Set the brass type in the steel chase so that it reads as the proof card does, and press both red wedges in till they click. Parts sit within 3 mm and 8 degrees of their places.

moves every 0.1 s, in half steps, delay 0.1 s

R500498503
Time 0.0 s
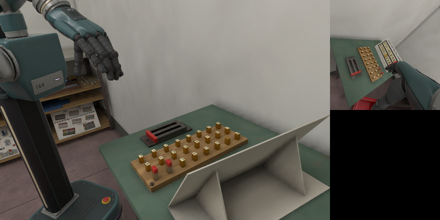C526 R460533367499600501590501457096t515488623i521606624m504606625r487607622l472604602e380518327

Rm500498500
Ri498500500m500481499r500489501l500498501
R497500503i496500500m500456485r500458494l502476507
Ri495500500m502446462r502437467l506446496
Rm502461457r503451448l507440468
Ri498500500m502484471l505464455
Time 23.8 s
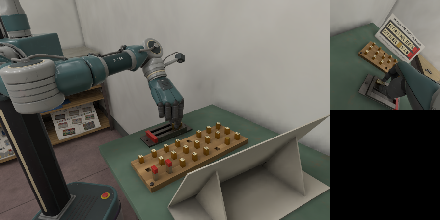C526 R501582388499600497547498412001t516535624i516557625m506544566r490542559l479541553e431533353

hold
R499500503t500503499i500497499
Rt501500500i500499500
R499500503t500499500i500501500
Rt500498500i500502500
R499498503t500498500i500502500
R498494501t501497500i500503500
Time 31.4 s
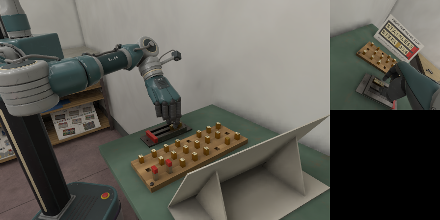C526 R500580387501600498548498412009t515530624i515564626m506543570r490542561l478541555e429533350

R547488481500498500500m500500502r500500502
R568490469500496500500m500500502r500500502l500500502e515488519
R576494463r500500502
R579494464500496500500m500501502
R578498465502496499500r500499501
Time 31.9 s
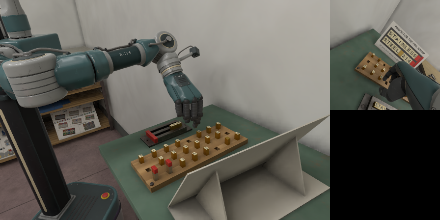C526 R513578381500600499549499413009t515530624i515564625m506543573r490542564l478541558e432530355

R573500466502496499500r500499501l501499501
R554506473
R532512486r500499501
R514520496l500499501
R504524502
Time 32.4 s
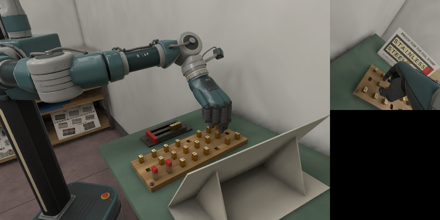C526 R530580373500600500552500414009t515530624i515564625m506544574r490540566l479540559e438532363

R499518503
R498508501
R498502501500500500500
hold
hold
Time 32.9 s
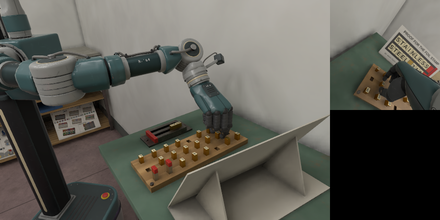C526 R530583372500600500552500414009t515530624i515564625m506544574r490540566l478539559e438534363

hold
Rt500504500i500496500
hold
Ri500496500
Rt500503500i500496500
Ri500496500
Rt500503500i500495500
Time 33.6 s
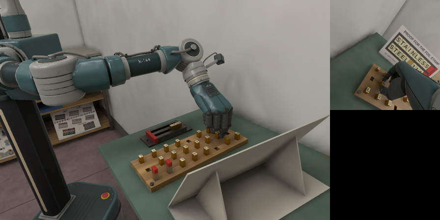C526 R530583373500600500552500414003t515534624i516559625m506544574r490540566l478539559e438534364

Rt501501500i501497499
Rt501505499i501495498m500500497r500500498l501501498
R497494502t501505498r500500497
R497482502t501507498i501494498m500500497r500500497l501500497
R492470506m500500497r500500497l500500498
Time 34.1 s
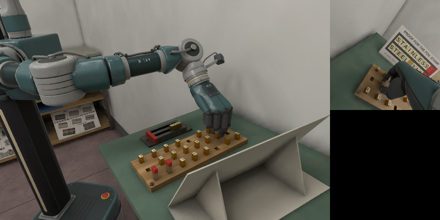C526 R530583373500600500552500414001t515534624i516557625m506544573r490540565l479539558e438534363

R481462508t500506499m500500497r500500497l500500498e493478490
R460464515m500500497l500501498e483474475
R433474526
R414488533m500500498r500501499l500501498
R410492534
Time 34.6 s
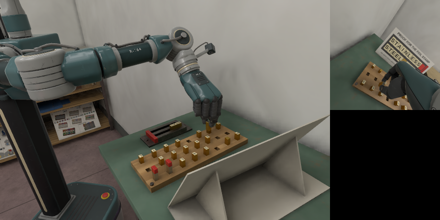C526 R522575376500600500552500414001t515535624i516557625m507544568r490540560l479540555e434529358

R410498534
R411500536t501506498m500500499r500501499e471500467
R423504532
R447508521
R472516512501500502500
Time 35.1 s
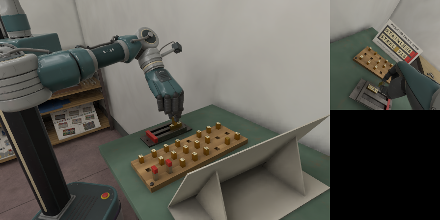C526 R499574384501600500552499414001t515535624i516557625m507544566r490542559l478541553e426529348

R489516505
R498514504
R499508503
hold
hold
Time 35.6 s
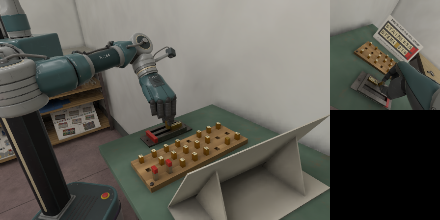C526 R496578385500600500552500414001t515535624i516557625m507544566r490542559l478541553e425531347

R499504503500506500500
R501508502501510502500
R502512503501508502500
R502512503500504500500
R502512503
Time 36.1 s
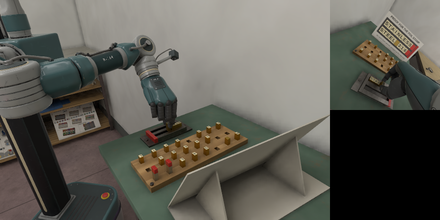C526 R496580385500600501547501412001t515535624i516557625m507544566r490542559l478541553e426533348

R503510505
R502506506
R501502504
R499500503
hold
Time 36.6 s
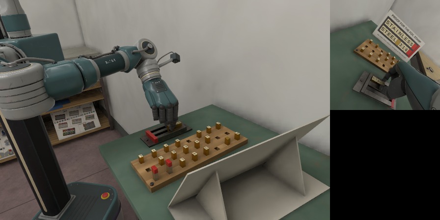C526 R497582386500600501547501412001t515535624i516557625m507544566r490542559l478541553e427534348

hold
R499500503t501504499i500496499
Rt500501500i500499500
R499500503t500499500i500501500
Rt500499500
R499498503t500498500i500502500
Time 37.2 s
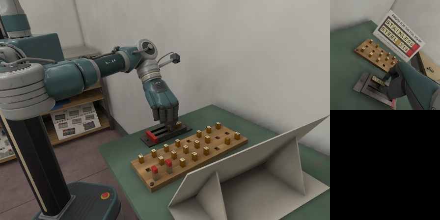C526 R497583386500600501547501412002t514534624i516558626m507544566r490542559l478541553e427534349

R499494503t501498500i500502500
R498488501t501497500i500503500
R497482499i499503500m500500502r500500502l500499502
R499482488i499503500m500501504r500499505l501498503
R503484472500498500500l501498503
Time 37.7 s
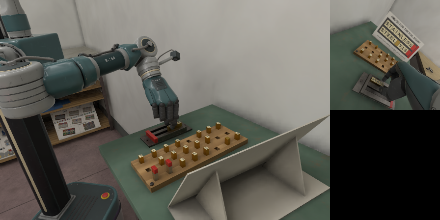C526 R497581386500600501547501412007t515531624i516561626m507544567r490542559l478541554e427533349

R509486441m500500502r500499503l501499503e473486475
R513488412499496498500m499500502r500500502l500500502
R514492399r500500502l500500502
R514496399498496501500m500500502
R515498401498496501500m500500502l500500501
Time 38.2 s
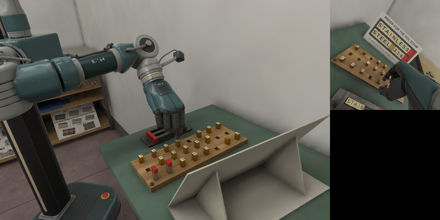C526 R501578365500600501549501413009t515530624i515563626m506545571r490540565l479539558e419531342

R515500403499496498500e467498476
R510506428m500499501e477498484
R504510459499498498500m500499501e486508490
R502518484e495514496
R501524497m500500501e496512498
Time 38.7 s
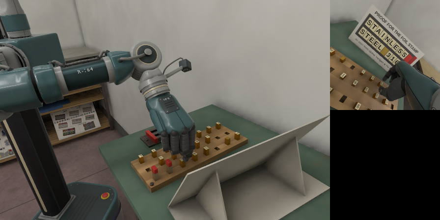C526 R504579347500600501552501414008t515530624i515563626m506544573r490540566l479539559e413532337

R499518503
R498508504
hold
R498500501
hold
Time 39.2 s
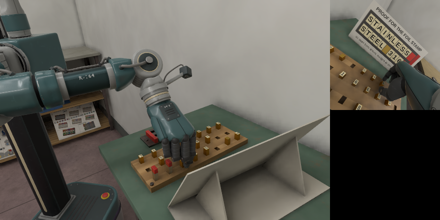C526 R504583346500600500552500414008t515530624i515563626m506544574r490540566l479539559e413533336

hold
Rt500503500i500496500
Rt500505500i501494500
Ri501494500
Rt500504500i501494500
Rt500501500i500498500
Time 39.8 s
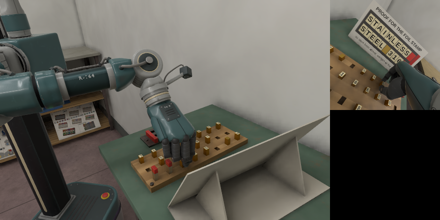C526 R504583346500600500552500414002t515534624i516559626m506544574r490540566l479539559e413533336

Rt500505499i500494498m500500499r500500499
R498498504t501506498i501494497m500500497r500500497l501501498
R498488504t500508498i501492498
R498476504m500500497r500500497l501500497
R496464515m500500497r500500497l500500498
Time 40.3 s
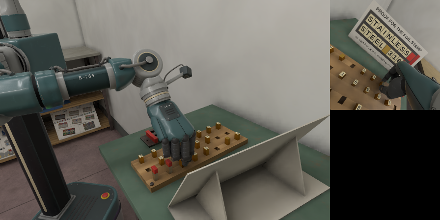C526 R504583346500600500552500414001t515535625i516557626m506544572r490541564l479539558e413533336

R491460533t501507498m500500497l500500498
R483468562
R477482588m500500497r499501498l500501498
R473492600e524492518
R474496602500500500500e530492523
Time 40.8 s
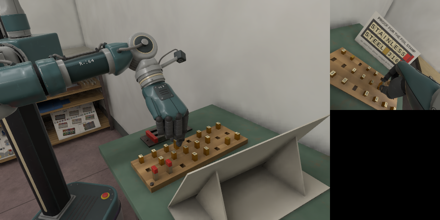C526 R501575358500600500552500414000t515535625i516557626m506544568r490541560l479540554e415531338

R473498600e531496525
R475502596
R481506573
R488510544
R493514519
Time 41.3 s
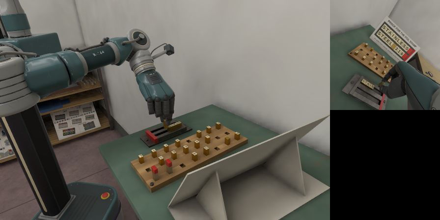C526 R495575382501600500552500414000t515535625i516557626m506544566r490541559l479541553e423530344

R497516507
R498512501
R498506501
hold
hold
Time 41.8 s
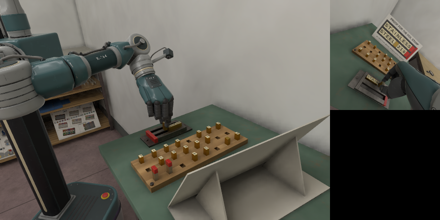C526 R494578384500600500552500414000t515535625i516557626m506544566r490541559l479541553e423532345

hold
R499502503497504495500
R499506503494508492500
R499510503
R502512503499502498500
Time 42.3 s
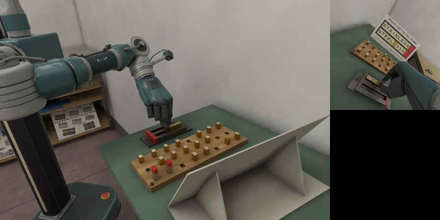C526 R494579384504600498549496413000t515535625i516557626m506544566r490541559l479541553e424532346

R503512505
R503512505
R503508505
hold
hold
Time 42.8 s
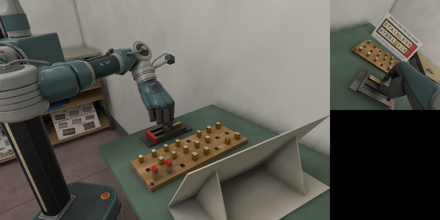C526 R495582384504600498548496413000t515535625i516557626m506544566r490541559l479541553e425534346

hold
R499500503t501503499i501496499
Rt499500500i500499500
R501500504t500499500i500501500
Rt500499500i500502500
R499498503t501498500i500502500
R497494502t501497500i500503500
R496488501t501494500i499506499m500500502r500500502l500500502
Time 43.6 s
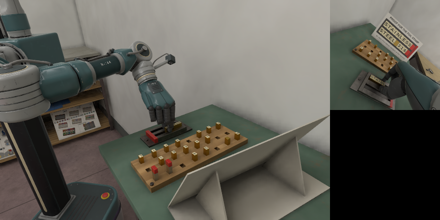C526 R496583385504600498548496413003t514533625i516559627m506544566r490541559l479541553e425534347

R497482499t500497500i499505499m500499505r500499505l500499504
R501482490t500499500i499503499m500500505e495484496
R503484479t500501500m500500505r500500504l501499503
R505486453501500502500m500500502r500500502l500500502
R508490432502498503500i500499500m500500502r500500502l500500502
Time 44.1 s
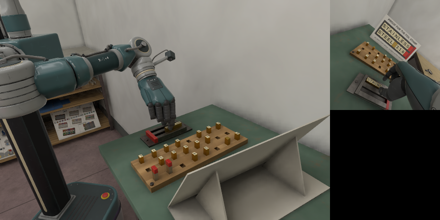C526 R496579382504600498548496413010t515529625i515564625m506544572r490540564l478539558e424531346

R508494422501496502500
R508496422501496502500
R508498422499496503500
R508500425501498502500e472494480
R505504443501498502500e477500484
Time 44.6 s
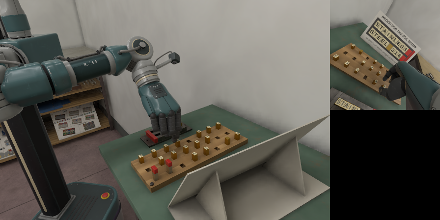C526 R498578362501600499551499414009t515530625i515563625m507544574r490540566l478539560e415532338

R502508467e486506490
R501520490e496508498
R500524500
R499518503
R499506503
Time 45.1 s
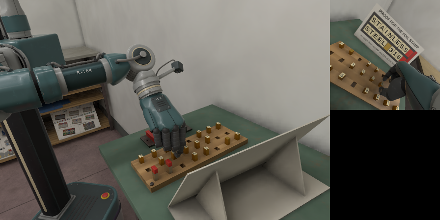C526 R499582354500600500552500414009t515530625i515563625m507544574r490540566l478539560e412532336

hold
hold
hold
Rt500506500i501495500
hold
Rt500506500i500495500
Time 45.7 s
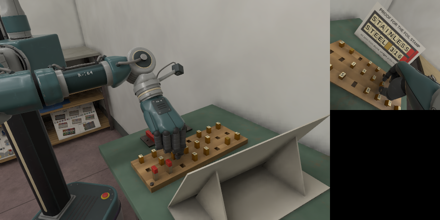C526 R499583354500600500552500414007t515531625i515562625m507544574r490540566l478539560e412533336

Rt500506500i500495500
Rt500502499i500498499
R498500501t501506498i501494498m500500499r500500498l501500498
R498494501m500500497r500500497
R498484501t501507498i501494498r500500497l501500497
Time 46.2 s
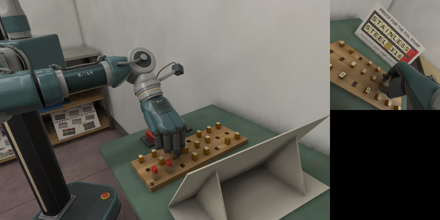C526 R499583354500600500552500414000t515536625i516558625m507544573r490540565l479539559e412533336

R497470509m500500497r500500497
R491460523m500500497r500500497l500500498
R487462549t500507498m500500497l500500498
R481474580
R476488600m500500498r500501498l500501498
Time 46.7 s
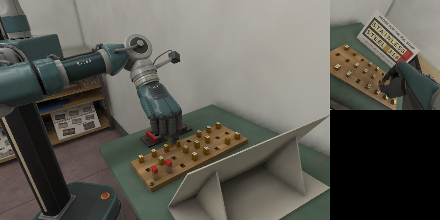C526 R498576359501600500552500414000t515536625i516558625m507544569r490540561l479539555e413530337

R473494607e535492527
R476502590
R485508560
R492514532
R496516512
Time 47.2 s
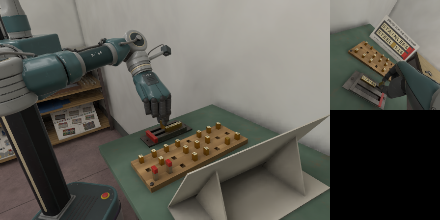C526 R492576382500600500552499414000t515536625i516558625m507544567r490541559l478540553e421530343

R498514504
R498508501502500499500
hold
hold
hold
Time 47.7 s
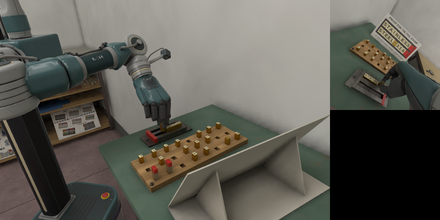C526 R492578383501600501552500414000t515536625i516558625m507544567r490541559l478540553e422531344

R501504504497504499500
R502508506494510499500
R502512506
R502512506
R501514504
R501512504
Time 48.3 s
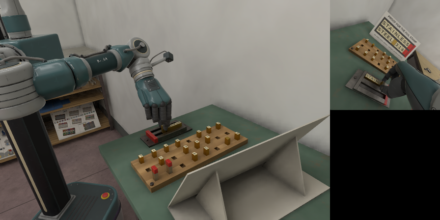C526 R493580383501600498548498412000t515536625i516558625m507544567r490541559l478540553e424532345

R502508503
R502502503
hold
hold
Rt502505499i501495499r500501500
R501500504t500502500i500498500r500501500
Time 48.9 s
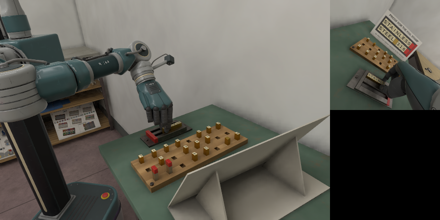C526 R493583384501600498548498412000t514536625i516558625m507544567r490541559l478540553e424533346

Rt500499500i500501500r500499500
Rt500499500r500499500
R499498503t501498500i500502500
R498494501t501497500i500502500
R498488501t500495500i499504500
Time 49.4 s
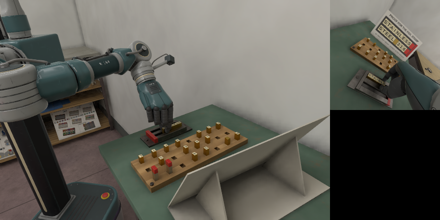C526 R494583384501600498548498412002t514535625i516560626m507544567r490541559l478540553e424533346

R500482500t500496500i499502500m500500502r500500502l500500502
R507482493m500501503r500500504l501498503
R518484481m500501504l501498503
R537488458501498502500r500501503l501499503
R555490439m499500502r500500502l500500502e495488496
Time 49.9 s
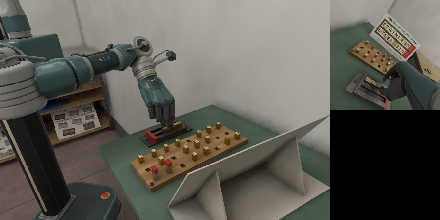C526 R496579382501600498548498412009t514530625i515563626m507545570r490540563l479539556e424532346

R565492428502496499500m499500502r500500502
R565494428502496499500l500500501
R565498428500496500500i500501500r500500502l500500501
R563500432500496500500m500499501
R546506450
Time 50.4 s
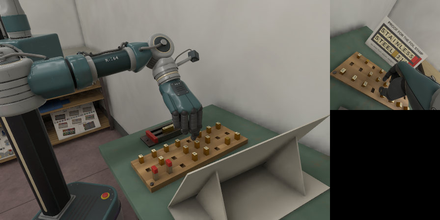C526 R512578363500600500550500414009t514530625i515563626m506545573r490541565l479539559e425531347

R526512471m500499501
R511518491
R502522499
R498518501
R498510501
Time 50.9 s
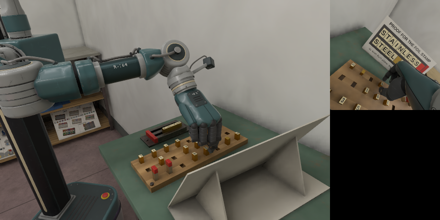C526 R519582356500600500551500414009t514530625i515563626m506544574r490541566l479539559e427533349

hold
hold
hold
Rt501507500i501494500
hold
Rt500507500i500493500
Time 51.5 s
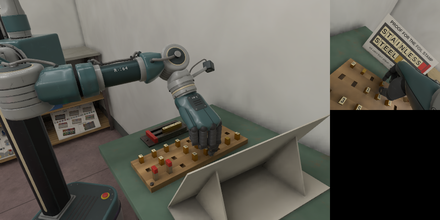C526 R519583356500600500551500414007t515531625i516562626m506544574r490541566l479539559e427534349

Ri500495500
Rt501505498i501494498r500500499
Rt501507497i501493497m500500497r500500497l501501498
R499494503
R498482504m500500497r500500497l501500497e501488502
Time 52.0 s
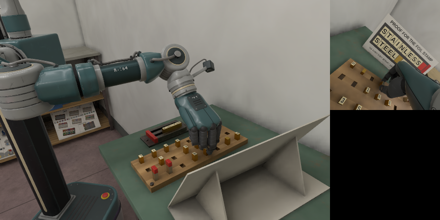C526 R519583356500600500551500414000t515535625i516557626m506544573r490541565l479539559e427534349

R493470507m500500497r500500497l500500498e496482498
R483460514
R463464532m500500497r500500497l500501498
R442474553
R428486565
